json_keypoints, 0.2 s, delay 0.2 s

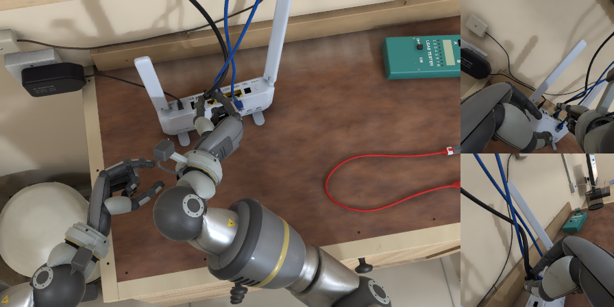R 693 -136 132, 89 17 -42, 19 -98 0, 1, tips 12 29 105, 13 50 105, 5 36 62, -8 34 55, -18 33 49. L 589 -35 128, 25 -96 -14, -97 -25 0, 11, tips 13 -22 105, 13 -56 105, 5 -36 63, -8 -34 55, -18 -32 50. Camera 366 -114 916, 29 -5 -96, -17 -99 0
{"right": {"points": [586.1, -156.6, 182.3, 690.8, -125.1, 131.6, 694.9, -146.2, 131.6], "thumb": [12.5, 29.1, 104.7], "index": [13.1, 50.0, 105.4], "middle": [5.0, 36.4, 62.0], "ring": [-8.4, 33.6, 54.5], "little": [-18.3, 33.1, 49.4]}, "left": {"points": [559.3, 80.3, 144.8, 573.9, -38.6, 127.9, 604.1, -30.8, 127.8], "thumb": [12.7, -22.3, 104.5], "index": [12.7, -55.9, 105.2], "middle": [5.4, -36.4, 62.6], "ring": [-8.4, -34.2, 55.1], "little": [-18.3, -32.3, 50.5]}}

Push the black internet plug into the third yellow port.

{"right": {"points": [586.1, -156.6, 182.3, 690.9, -125.9, 131.6, 694.8, -145.5, 131.7], "thumb": [16.5, 57.9, 90.5], "index": [19.2, 22.4, 91.1], "middle": [5.0, 36.6, 56.3], "ring": [-8.3, 33.6, 49.5], "little": [-17.6, 33.1, 45.5]}, "left": {"points": [559.3, 80.3, 145.1, 573.8, -38.7, 128.2, 604.1, -30.8, 128.1], "index": [12.3, -55.9, 105.1], "middle": [5.5, -36.4, 63.0], "little": [-18.2, -32.3, 50.6]}}
